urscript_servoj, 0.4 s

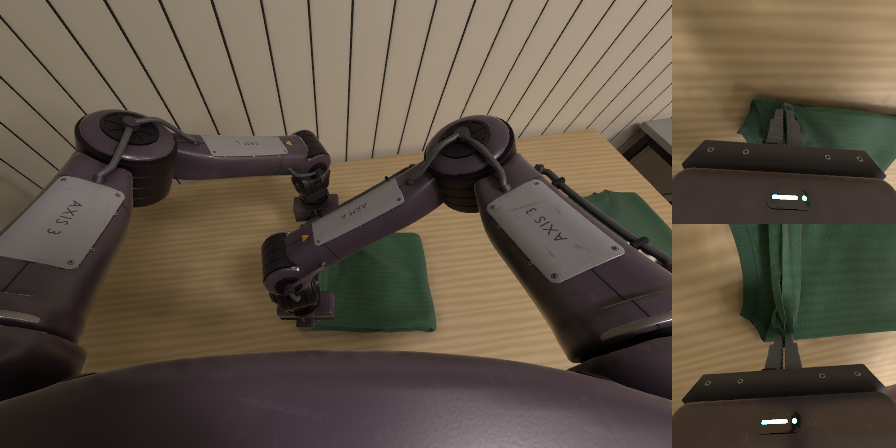R joints 81 -8 -122 95 -64 -11 14, 288 53 60, 0 -7 -100, -1 -100 7, 3. L joints 82 8 -120 64 -56 8 -27, 532 40 61, 0 -7 -100, 4 -100 7, 3. Torso joints 840. Base. Head 0 58. Camera 126 0 736, 53 0 -85, 0 -100 0
servoj([1.4194, -0.1479, -2.1257, 1.6609, -1.1220, -0.1857, 0.2516]) # right
rq_move(247) # right
servoj([1.4350, 0.1337, -2.0863, 1.1129, -0.9705, 0.1368, -0.4794]) # left
rq_move(248) # left
set_torso([0.840])
set_base([0.000, 0.000, 0.0000])
set_head([-0.0025, 1.0119])

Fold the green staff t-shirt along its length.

servoj([1.3700, -0.1731, -2.1074, 1.5938, -1.1571, -0.1971, 0.2235]) # right
rq_move(249) # right
servoj([1.4262, 0.1648, -2.0954, 1.1253, -0.9360, 0.1338, -0.5148]) # left
rq_move(254) # left
set_head([-0.0050, 1.0109])
